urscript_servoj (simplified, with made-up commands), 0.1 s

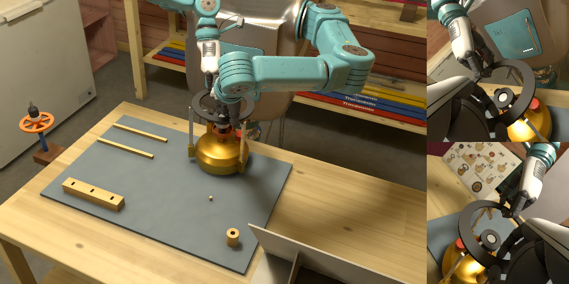R joints 130 14 -100 131 75 -67 108, 344 43 195, -9 12 -99, 94 33 -4, 6, tips 17 33 107, 18 63 108, 7 45 63. L joints 103 29 -84 77 128 -98 -72, 459 128 195, -9 13 -99, 63 78 4, 5, tips 18 -33 106, 18 -62 108, 6 -45 63. Torso joints 284. Base. Camera 1205 431 792, -70 -32 -64, -43 90 1
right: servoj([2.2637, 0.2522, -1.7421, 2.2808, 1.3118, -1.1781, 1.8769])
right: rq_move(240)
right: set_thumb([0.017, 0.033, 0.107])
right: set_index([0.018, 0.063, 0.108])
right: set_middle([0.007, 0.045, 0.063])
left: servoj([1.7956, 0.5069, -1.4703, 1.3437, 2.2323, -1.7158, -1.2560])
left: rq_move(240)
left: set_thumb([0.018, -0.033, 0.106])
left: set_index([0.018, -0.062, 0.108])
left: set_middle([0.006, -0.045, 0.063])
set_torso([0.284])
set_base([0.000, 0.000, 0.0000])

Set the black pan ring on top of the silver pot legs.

right: servoj([2.2493, 0.2465, -1.7552, 2.2924, 1.2881, -1.1782, 1.8966])
right: rq_move(255)
right: set_thumb([0.018, 0.036, 0.105])
right: set_index([0.019, 0.056, 0.104])
left: servoj([1.7800, 0.5110, -1.4728, 1.3487, 2.2215, -1.7038, -1.2579])
left: rq_move(255)
left: set_thumb([0.018, -0.036, 0.104])
left: set_index([0.019, -0.056, 0.104])
left: set_middle([0.007, -0.045, 0.063])
set_base([0.000, 0.000, 0.0002])
